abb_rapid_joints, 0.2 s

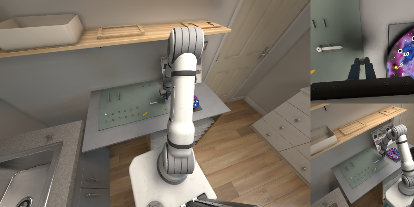R joints 21 31 114 1 35 -17, 512 -173 70, 1 1 -100, -8 -100 -1, 12. Torso joints 578. Base. Head -21 50. Camera -4 122 705, 60 -23 -76, -36 -93 0
MoveAbsJ [21.2,30.6,113.8,0.8,35.2,-17.0], vmax, fine, tool0;
g_MoveTo 11.9;
Set_torso [578.0];
Set_base [0.0,0.0,0.0];
Set_head [-21.3,49.8];

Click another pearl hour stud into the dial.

MoveAbsJ [26.9,33.0,109.7,0.3,36.8,-22.3], vmax, fine, tool0;
g_MoveTo 0.0;
Set_base [0.1,0.0,0.0];
